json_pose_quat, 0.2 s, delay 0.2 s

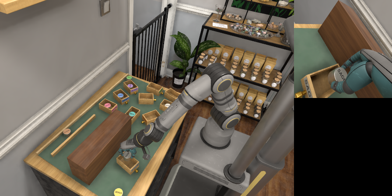R 391 293 85, 0 0 -100, 97 25 0, 20, tips 13 17 104, 12 61 105, 5 38 53. Base. Camera 119 760 939, 29 -68 -68, -89 -45 7
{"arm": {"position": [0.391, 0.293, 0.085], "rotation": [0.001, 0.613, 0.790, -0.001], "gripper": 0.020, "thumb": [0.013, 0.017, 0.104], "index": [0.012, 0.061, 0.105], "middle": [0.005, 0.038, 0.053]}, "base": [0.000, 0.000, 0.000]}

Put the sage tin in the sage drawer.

{"arm": {"position": [0.392, 0.295, 0.041], "rotation": [-0.002, 0.618, 0.786, -0.002], "gripper": 0.005, "thumb": [0.014, 0.034, 0.100], "index": [0.015, 0.044, 0.101]}}
